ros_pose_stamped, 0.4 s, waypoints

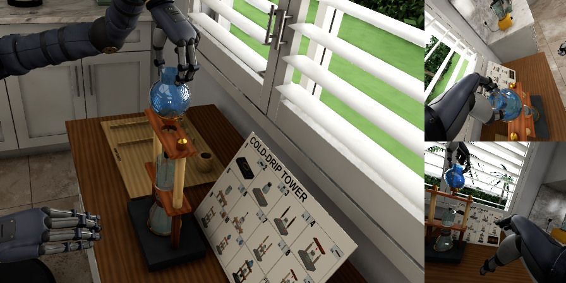R 579 -166 1040, 30 61 -73, 77 30 57, 96, tips 15 -12 123, 21 106 124, 4 106 125, -13 107 122, -28 104 102. L 632 146 1231, -1 -1 -100, -94 34 1, 39, tips 15 -18 125, 24 -71 126, 6 -71 125, -10 -43 56, -22 -42 51. Base. Camera 916 -548 1562, -21 81 -55, 94 31 10
right_pose: {position: {x: 0.5787, y: -0.1659, z: 1.0402}, orientation: {x: -0.463, y: -0.807, z: -0.365, w: 0.024}}
right_gripper: {position: 0.0960}
right_thumb: {thumb_x: 0.0150, thumb_y: -0.0120, thumb_z: 0.1231}
right_index: {index_x: 0.0211, index_y: 0.1057, index_z: 0.1242}
right_middle: {middle_x: 0.0040, middle_y: 0.1063, middle_z: 0.1253}
right_ring: {ring_x: -0.0125, ring_y: 0.1067, ring_z: 0.1216}
right_little: {little_x: -0.0281, little_y: 0.1044, little_z: 0.1022}
left_pose: {position: {x: 0.6321, y: 0.1462, z: 1.2306}, orientation: {x: 0.572, y: -0.820, z: 0.001, w: 0.006}}
left_gripper: {position: 0.0385}
left_thumb: {thumb_x: 0.0154, thumb_y: -0.0176, thumb_z: 0.1245}
left_index: {index_x: 0.0243, index_y: -0.0714, index_z: 0.1256}
left_middle: {middle_x: 0.0060, middle_y: -0.0708, middle_z: 0.1254}
left_ring: {ring_x: -0.0103, ring_y: -0.0429, ring_z: 0.0558}
left_little: {little_x: -0.0222, little_y: -0.0418, little_z: 0.0507}
base: {forward: 0.0000, left: 0.0000, turn_left: 0.000}

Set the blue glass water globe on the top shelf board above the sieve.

right_pose: {position: {x: 0.5783, y: -0.1660, z: 1.0404}, orientation: {x: -0.463, y: -0.807, z: -0.365, w: 0.024}}
left_pose: {position: {x: 0.6314, y: 0.1459, z: 1.1972}, orientation: {x: 0.572, y: -0.820, z: 0.001, w: 0.006}}
left_gripper: {position: 0.0239}
left_thumb: {thumb_x: 0.0161, thumb_y: -0.0387, thumb_z: 0.1205}
left_index: {index_x: 0.0231, index_y: -0.0619, index_z: 0.1231}
left_middle: {middle_x: 0.0057, middle_y: -0.0593, middle_z: 0.1215}
left_ring: {ring_x: -0.0107, ring_y: -0.0424, ring_z: 0.0556}
left_little: {little_x: -0.0216, little_y: -0.0414, little_z: 0.0510}
base: {forward: -0.0001, left: 0.0000, turn_left: 0.000}
